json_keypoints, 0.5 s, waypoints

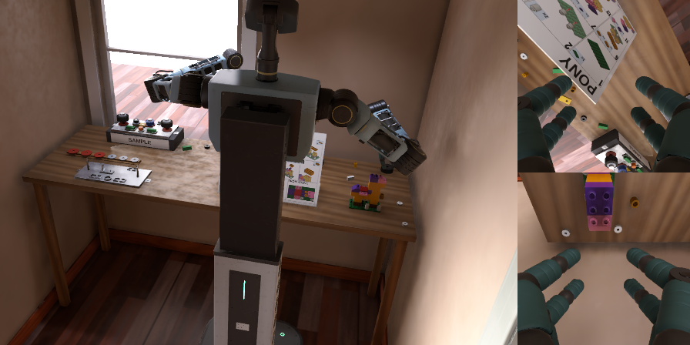R 398 -445 1022, 3 -35 -94, 100 2 2, 44, tips 19 -30 131, 19 30 131, -19 30 131, -19 -30 131. L 446 199 1128, 1 0 -100, -78 63 -1, 62, tips 18 39 131, 19 -39 131, -19 -38 131, -19 38 131. Base. Camera -1317 -218 1904, 85 14 -50, 19 -98 5
{"right": {"points": [394.7, -403.1, 1134.2, 366.1, -445.9, 1021.1, 430.4, -444.5, 1022.7], "thumb": [18.9, -30.3, 130.7], "index": [18.6, 30.2, 131.2], "middle": [-18.6, 30.1, 131.3], "ring": [-18.6, -30.1, 131.1]}, "left": {"points": [444.9, 199.1, 1248.1, 414.0, 224.4, 1127.8, 477.6, 173.0, 1128.4], "thumb": [18.3, 38.9, 130.8], "index": [18.6, -39.1, 131.0], "middle": [-18.6, -38.3, 131.1], "ring": [-18.6, 38.3, 131.1]}, "base": [0.0, 0.0, 0.000]}

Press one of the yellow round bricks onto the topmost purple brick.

{"right": {"points": [398.0, -403.1, 1133.0, 369.2, -445.9, 1019.9, 433.7, -444.4, 1021.4], "thumb": [19.0, -30.3, 130.7], "index": [18.6, 30.9, 131.3], "middle": [-18.6, 30.5, 131.4], "ring": [-18.6, -30.4, 131.2]}, "left": {"points": [448.7, 199.1, 1246.7, 417.7, 224.2, 1126.5, 480.9, 173.2, 1126.9], "thumb": [18.3, 38.7, 130.8], "index": [18.6, -38.8, 131.0], "middle": [-18.6, -37.8, 131.2], "ring": [-18.6, 37.7, 131.4]}, "base": [78.2, 17.9, 0.111]}
